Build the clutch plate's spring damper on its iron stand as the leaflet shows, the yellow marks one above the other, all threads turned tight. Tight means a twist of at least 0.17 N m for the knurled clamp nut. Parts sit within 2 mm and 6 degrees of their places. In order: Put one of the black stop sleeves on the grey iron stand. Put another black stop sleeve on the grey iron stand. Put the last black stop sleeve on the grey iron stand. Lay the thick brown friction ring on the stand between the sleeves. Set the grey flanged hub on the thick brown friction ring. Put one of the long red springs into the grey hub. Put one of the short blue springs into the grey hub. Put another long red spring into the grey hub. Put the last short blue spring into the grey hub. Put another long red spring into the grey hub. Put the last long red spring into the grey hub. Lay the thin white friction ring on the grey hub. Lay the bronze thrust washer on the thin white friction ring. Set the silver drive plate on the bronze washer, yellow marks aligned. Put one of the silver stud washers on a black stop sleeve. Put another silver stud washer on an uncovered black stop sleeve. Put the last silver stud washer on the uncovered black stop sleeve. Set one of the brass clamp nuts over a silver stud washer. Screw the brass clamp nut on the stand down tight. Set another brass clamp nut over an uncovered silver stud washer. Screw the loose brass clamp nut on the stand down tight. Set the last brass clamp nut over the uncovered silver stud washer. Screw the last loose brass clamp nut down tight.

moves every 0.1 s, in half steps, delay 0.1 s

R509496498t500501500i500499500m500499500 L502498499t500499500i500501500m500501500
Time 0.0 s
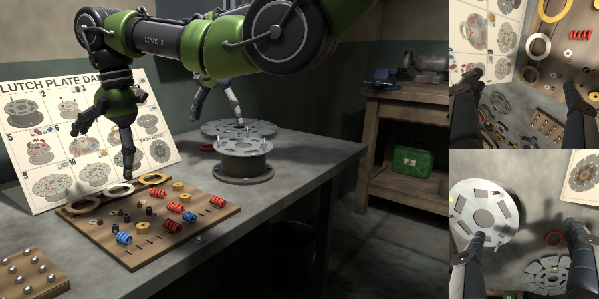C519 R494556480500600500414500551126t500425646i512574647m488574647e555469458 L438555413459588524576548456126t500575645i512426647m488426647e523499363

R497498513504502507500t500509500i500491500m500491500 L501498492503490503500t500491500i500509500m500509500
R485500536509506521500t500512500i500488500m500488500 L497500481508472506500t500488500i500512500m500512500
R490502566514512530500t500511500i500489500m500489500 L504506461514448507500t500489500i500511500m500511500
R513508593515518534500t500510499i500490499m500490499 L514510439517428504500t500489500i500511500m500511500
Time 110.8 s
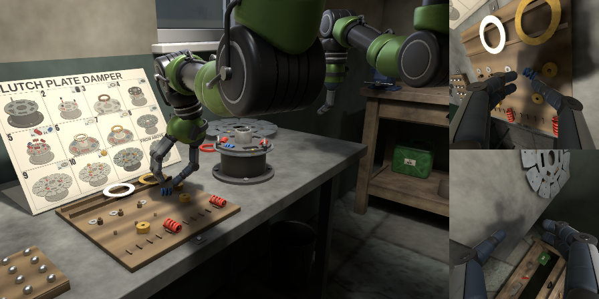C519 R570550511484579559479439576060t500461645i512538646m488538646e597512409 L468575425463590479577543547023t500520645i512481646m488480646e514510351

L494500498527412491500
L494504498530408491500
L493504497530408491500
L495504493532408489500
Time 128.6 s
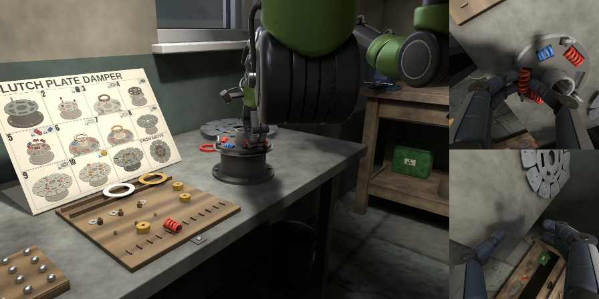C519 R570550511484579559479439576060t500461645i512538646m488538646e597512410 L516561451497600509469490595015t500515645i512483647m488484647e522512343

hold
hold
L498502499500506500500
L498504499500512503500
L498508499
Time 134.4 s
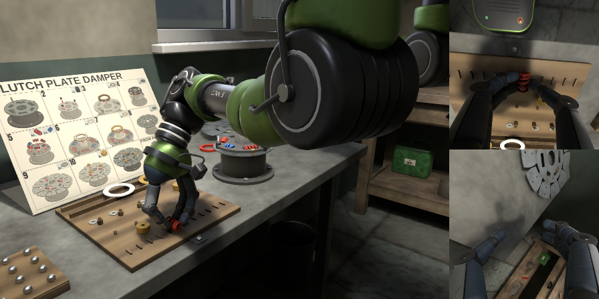C519 R570550511484579559479439576060t500461645i512538646m488538646e597512410 L475580389500600500431500428015t500516646i512484647m488484647e526512326

L530426578503560497500
L539432605503572497500
L543438619504578495500
L545440623502580494500
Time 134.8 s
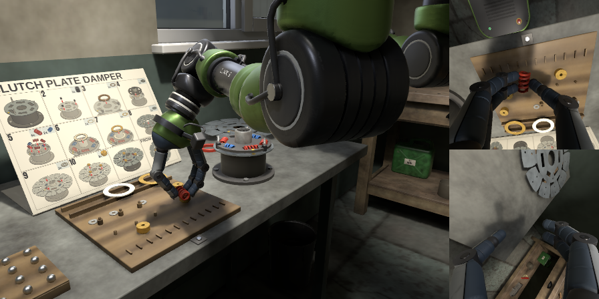C519 R570550511484579559479439576060t500461645i512538646m488538646e597512410 L480569401502600501412502453015t500516646i512484647m488484647e524512328

L545442623502580494500
L545442623502580494500
L546442622502580494500
L546444624501580493500
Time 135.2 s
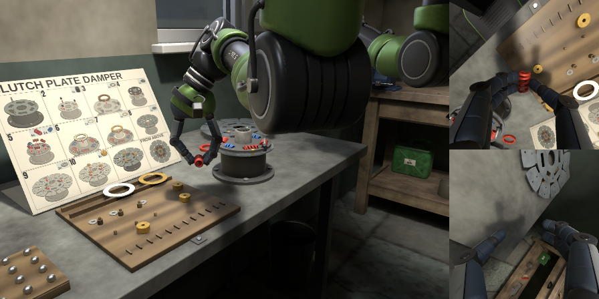C519 R570550511484579559479439576060t500461645i512538646m488538646e597512410 L487560421505600500400505495015t500516646i512484647m488484647e521512337

L545450626501580493500
L545460629499580494500
L547470630499580494500
L550482632499580494500
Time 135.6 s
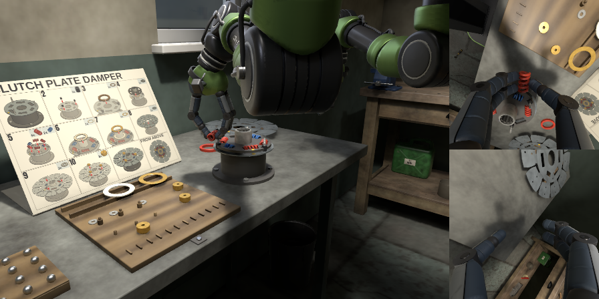C519 R570550511484579559479439576060t500461645i512538646m488538646e597512409 L494553442508600496408509538015t500516646i512484647m488484647e519511351

L549490634499580494500
L549496634499580494500
L549500631498578496500
L545516620498576496500
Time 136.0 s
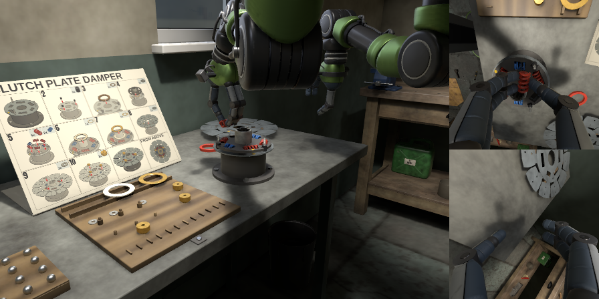C519 R570550511484579559479439576060t500461645i512538646m488538646e597512409 L502551463508599490434512574015t500516646i512484647m488484647e518506368

L540534601498572496500
L526550567500554497500
L512556533500536497500
L504546508
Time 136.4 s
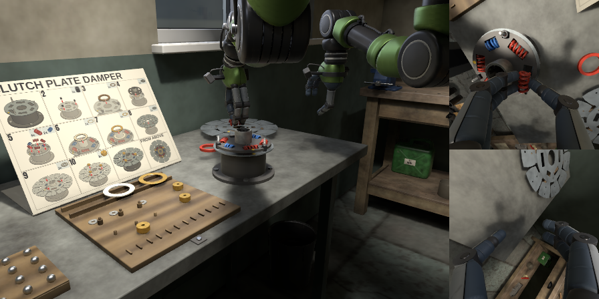C519 R570550511484579559479439576060t500461645i512538646m488538646e597512409 L508556479505599486465515593015t500516646i512484647m488484647e518498384

L500528497
hold
hold
L500502497
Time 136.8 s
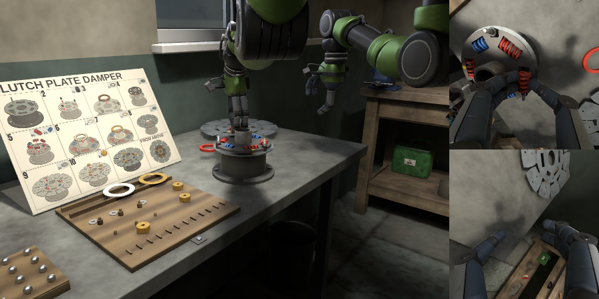C519 R570550511484579559479439576060t500461645i512538646m488538646e597512409 L508561480505599486470515594015t500516646i512484647m488484647e518497385

hold
hold
hold
hold
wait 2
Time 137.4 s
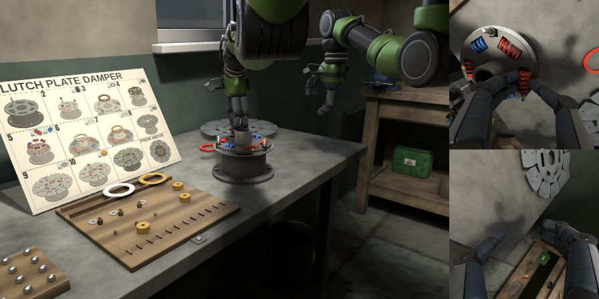C519 R570550511484579559479439576060t500461645i512538646m488538646e597512409 L508562480505599486470515594015t500516646i512484647m488484647e518497385

L499498494
hold
hold
L500498497
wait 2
L498500499502502501500t500494498i500507497
L497504500
L497510500
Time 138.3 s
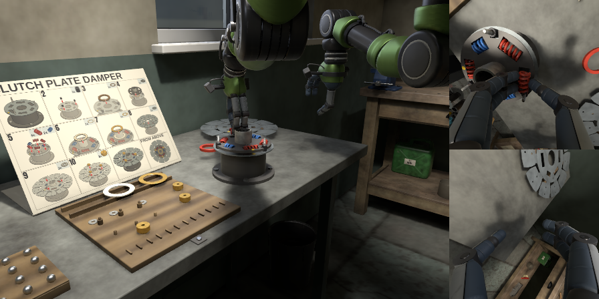C519 R570550511484579559479439576060t500461645i512538646m488538646e597512409 L508562480505599486470515594015t500516646i512484647m488484647e518497385

L498512499500502500500
hold
L503504497
hold
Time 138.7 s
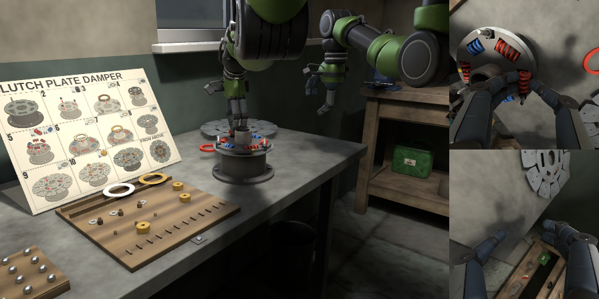C519 R570550511484579559479439576060t500461645i512538646m488538646e597512409 L507563480504599486471515595015t500516646i512484647m488484647e517497385

hold
hold
hold
L501498498t500495498i500505498m500505498
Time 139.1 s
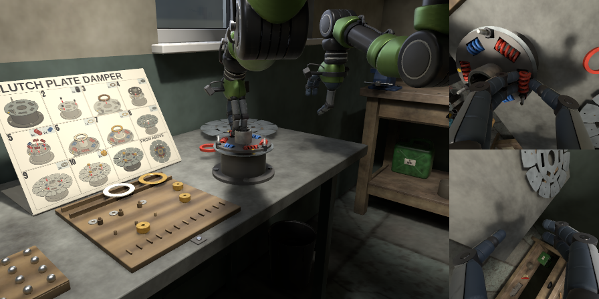C519 R570550511484579559479439576060t500461645i512538646m488538646e597512409 L507564480504599486471515595015t500516646i512484647m488484647e518497385

L500498500t500498500i500502500m500502500
Lt500501500i500499500m500499500
L500494500t500502500i500498500m500498500
L499478502t500503500i500497500m500497500
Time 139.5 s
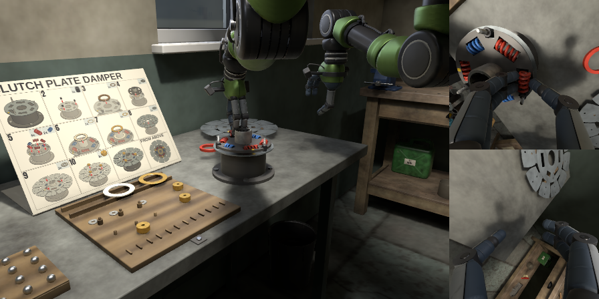C519 R570550511484579559479439576060t500461645i512538646m488538646e597512409 L508563480504599486471515595017t500517646i512483647m488483647e518497386

L499458504t500503500m500497500
L498446506t500503500m500498500
L499446504
L499460502m500501500
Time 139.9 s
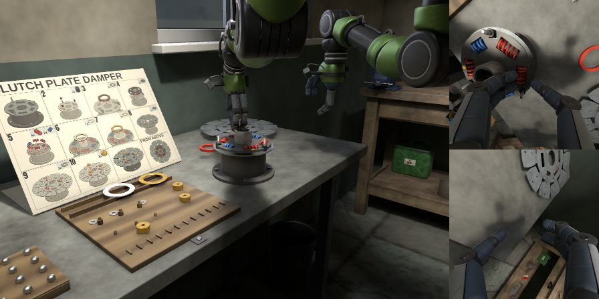C519 R570550511484579559479439576060t500461645i512538646m488538646e597512409 L507559481504599486471515595023t500520646i512481647m488480647e517496386

hold
hold
hold
hold
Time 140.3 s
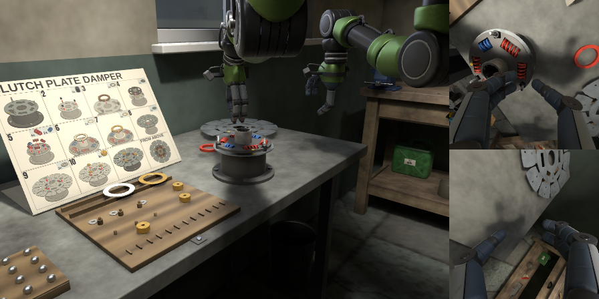C519 R570550511484579559479439576060t500461645i512538646m488538646e597512409 L507554482504599486471515595024t500521646i512480647m488481647e517496387

L483488483502496501500t500503500i500497500m500496500
L462480467502490501500t500511500i500488500m500488500
L433482443503480503500t500519500i500480500m500480500
L410492423504474501500t500525500i500475500m500475500
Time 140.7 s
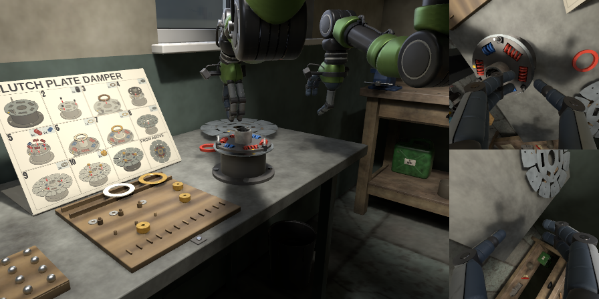C519 R570550511484579559479439576060t500461645i512538646m488538646e597512409 L504552480504599487468514594036t500527646i512474647m488474647e517497385

L395502411506470502500m500481499
L390506407506470502500i500489499m500489499
L390514407505470504500
L390520410505470504500
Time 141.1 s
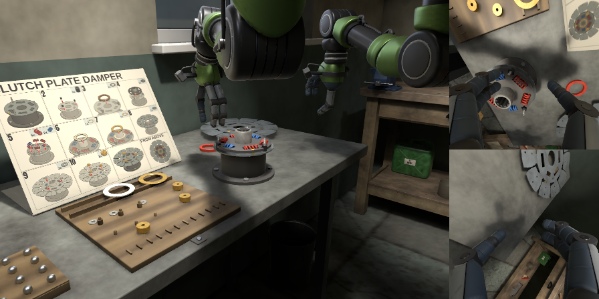C519 R570550511484579559479439576060t500461645i512538646m488538646e597512409 L488552466505599491454511588079t500549646i512453647m488453647e513503374

L392532411505468504500
L394542412506468505500
L398550413506468505500
L398556413505470507500
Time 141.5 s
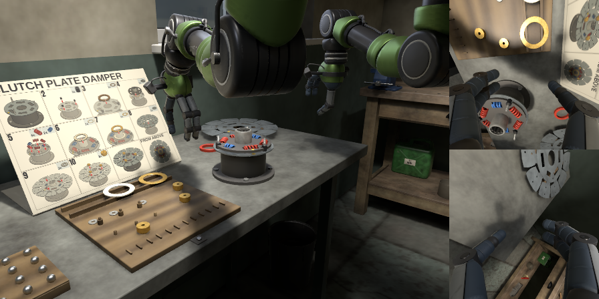C519 R570550511484579559479439576060t500461645i512538646m488538646e597512409 L471558453505600494439507579080t500549646i512452647m488452647e511507363

L400558414503470505500
L400558414503470505500
L401558416503468505500
L404556418505470507500
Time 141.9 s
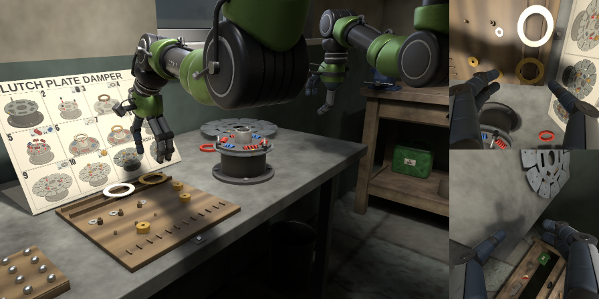C519 R570550511484579559479439576060t500461645i512538646m488538646e597512409 L454567440503600497427504568080t500549646i512452646m488452647e510509355

L417550428503474505500
L434538442503480505500
L456524462502486504500
L476512478
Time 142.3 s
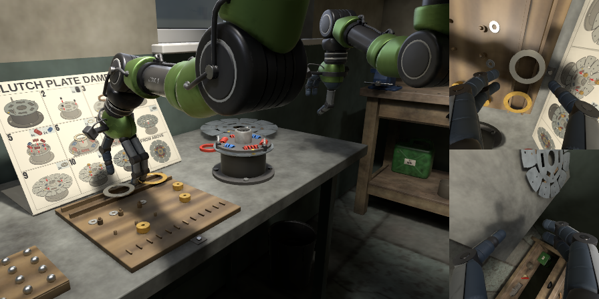C519 R570550511484579559479439576060t500461645i512538646m488538646e597512409 L441575429501600500418501557080t500549646i512452646m488452647e508510351

hold
L498502496
hold
hold
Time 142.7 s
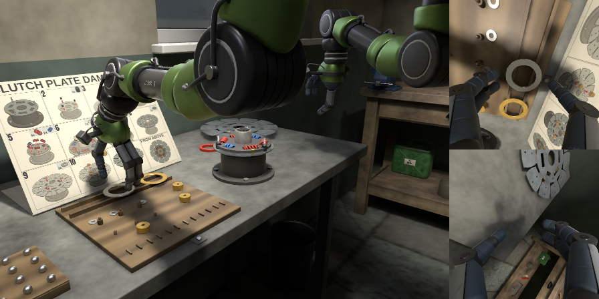C519 R570550511484579559479439576060t500461645i512538646m488538646e597512409 L439576427500600500416500555080t500549646i512452646m488452647e508510351

hold
L501498498
hold
hold
L503498500
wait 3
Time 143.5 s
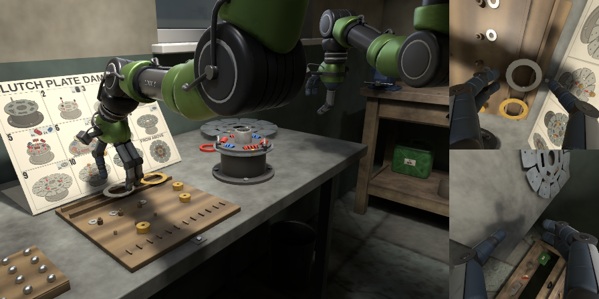C519 R570550511484579559479439576060t500461645i512538646m488538646e597512409 L439576427500600500416500555080t500549646i512452646m488452647e508510351

L500516500
L500532500
L500536500
L500526500
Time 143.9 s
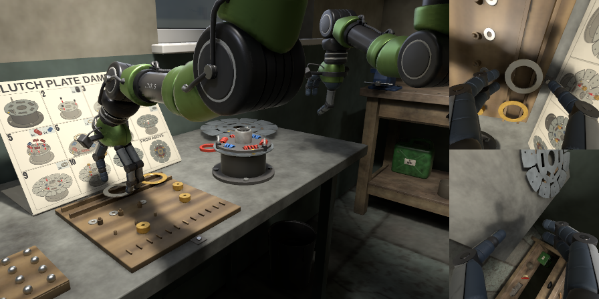C519 R570550511484579559479439576060t500461645i512538646m488538646e597512409 L439579427500600500416500555080t500549646i512452646m488452647e508509351

hold
L501504498
hold
hold
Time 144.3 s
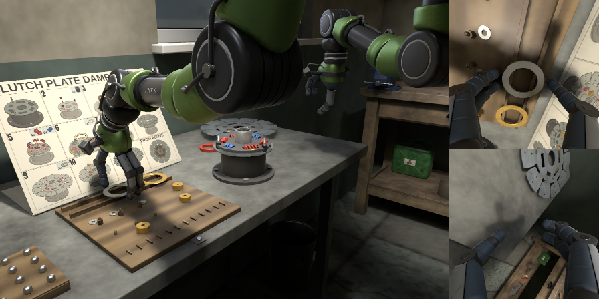C519 R570550511484579559479439576060t500461645i512538646m488538646e597512409 L439581428500600500416500555080t500549646i512452646m488452647e507509352

hold
Lt500497499i500504500m500504500
Lt500496499i500505500m500505500
Lt500496500i500505500m500505500
Lt500495500i500505500m500505500
Lt500495500i500505500m500505500
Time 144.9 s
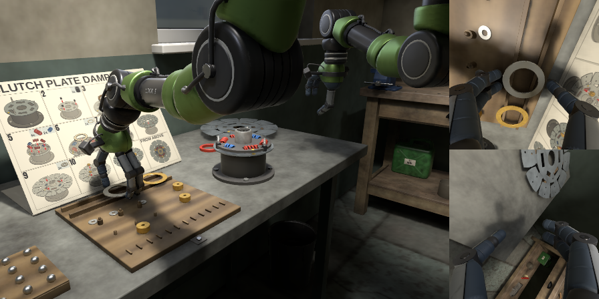C519 R570550511484579559479439576060t500461645i512538646m488538646e597512409 L439582428500600500416500555073t500546645i512456646m488456647e507509352

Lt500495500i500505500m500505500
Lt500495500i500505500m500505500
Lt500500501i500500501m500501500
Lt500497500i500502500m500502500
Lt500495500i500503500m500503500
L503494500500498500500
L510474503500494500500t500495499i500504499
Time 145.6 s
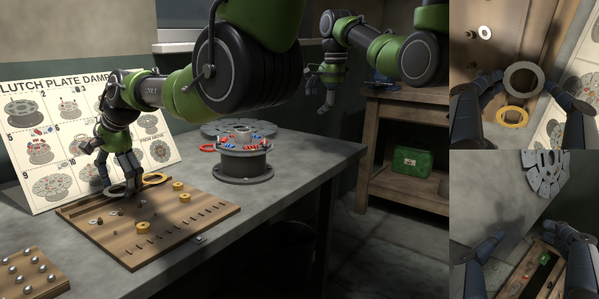C519 R570550511484579559479439576060t500461645i512538646m488538646e597512409 L439582428500600500416500555065t500542646i512460647m488460647e507509352

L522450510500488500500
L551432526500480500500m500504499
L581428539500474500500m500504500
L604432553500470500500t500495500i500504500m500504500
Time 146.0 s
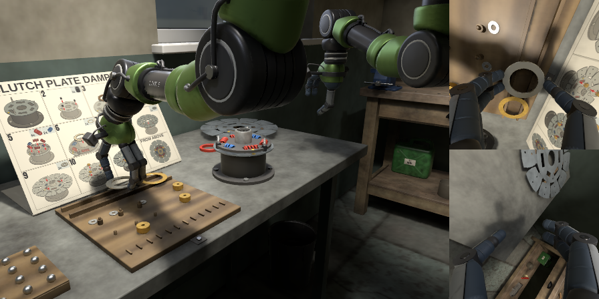C519 R570550511484579559479439576060t500461645i512538646m488538646e597512409 L442576429500600500414500550061t500540645i512461646m488461647e509510351

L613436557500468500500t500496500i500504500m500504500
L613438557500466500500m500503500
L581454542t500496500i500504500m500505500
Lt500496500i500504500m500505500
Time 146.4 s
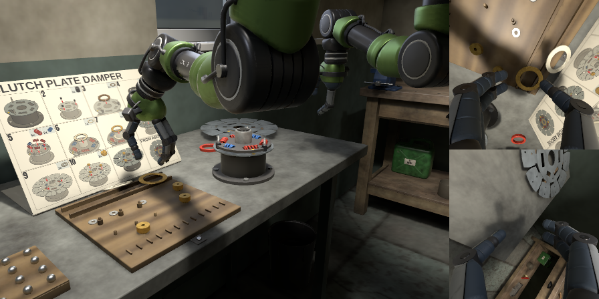C519 R570550511484579559479439576060t500461645i512538646m488538646e597512409 L459565438499600500406499535051t500534645i512466646m488466646e513510354

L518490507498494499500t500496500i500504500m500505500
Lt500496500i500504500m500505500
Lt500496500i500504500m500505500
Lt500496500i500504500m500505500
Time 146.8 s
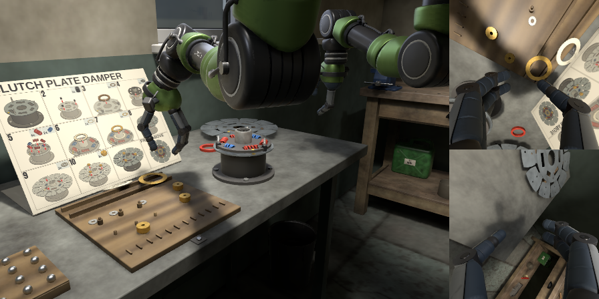C519 R570550511484579559479439576060t500461645i512538646m488538646e597512409 L464562441500600500404500529042t500530645i512470646m488471646e513509356

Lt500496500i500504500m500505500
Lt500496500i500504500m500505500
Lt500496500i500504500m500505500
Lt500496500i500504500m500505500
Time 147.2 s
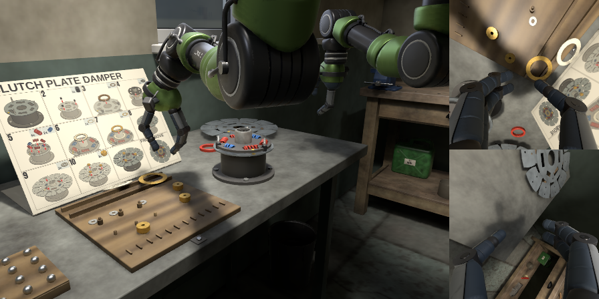C519 R570550511484579559479439576060t500461645i512538646m488538646e597512409 L465562441500600499404500529032t500525645i512475646m488477646e513509356

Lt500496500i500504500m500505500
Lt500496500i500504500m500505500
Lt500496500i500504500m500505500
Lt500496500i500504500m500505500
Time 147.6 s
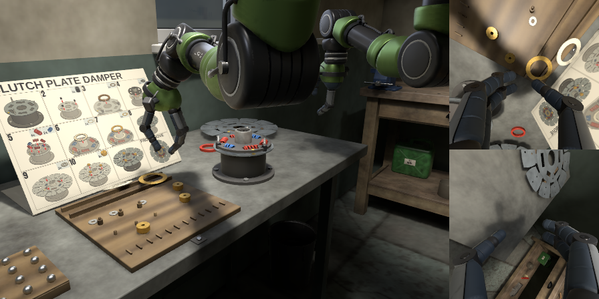C519 R570550511484579559479439576060t500461645i512538646m488538646e597512409 L465562441500600499404500529022t500520645i512479646m488483646e513509356

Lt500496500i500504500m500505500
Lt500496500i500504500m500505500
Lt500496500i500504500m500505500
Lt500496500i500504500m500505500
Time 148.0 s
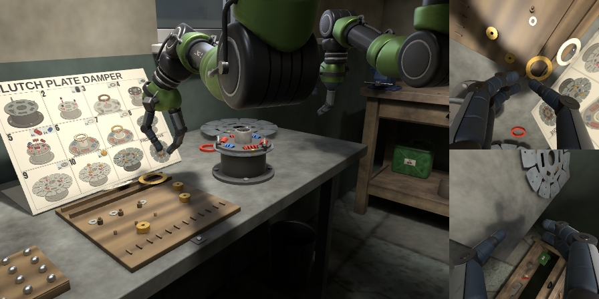C519 R570550511484579559479439576060t500461645i512538646m488538646e597512409 L465562441500600499404500529012t500515645i512484646m488489647e513509356

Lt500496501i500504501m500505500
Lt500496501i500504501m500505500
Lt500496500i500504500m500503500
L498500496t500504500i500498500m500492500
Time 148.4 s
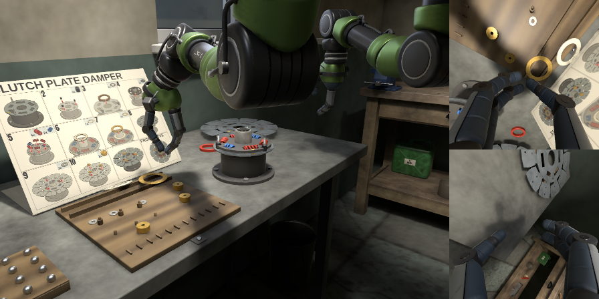C519 R570550511484579559479439576060t500461645i512538646m488538646e597512409 L465562441500600499404500529003t500511646i512488647m488494647e513509356

L486502489500508497500t500514500i500489500m500482500
L471508479498516496500t500522500i500480500m500480500
L454512471496526492500t500524500i500478500m500477500
L445516466495530491500t500527500i500474500m500474501
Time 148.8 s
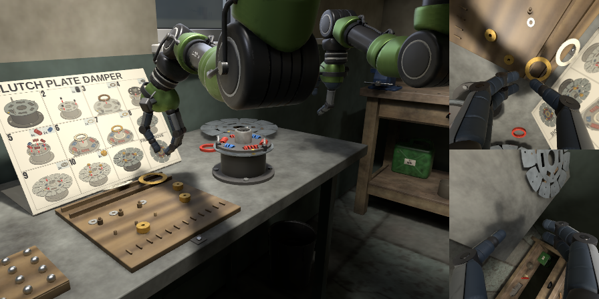C519 R570550511484579559479439576060t500461645i512538646m488538646e597512409 L463563440501600499405501532024t500522646i512480647m488482647e513509355

L440516462496532489500i500479500m500476500
L440516462496532489500
L440518462496532489500t500505499
L444520465496532489500
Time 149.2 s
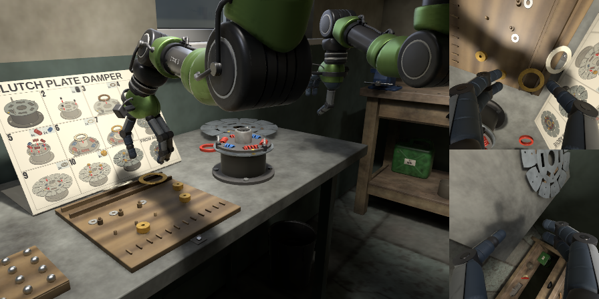C519 R570550511484579559479439576060t500461645i512538646m488538646e597512409 L454565435506600496412508547076t500547646i512454647m488455647e510509354

L456526472496526492500
L469530481498518496500
L484534487
L493532492500504500500
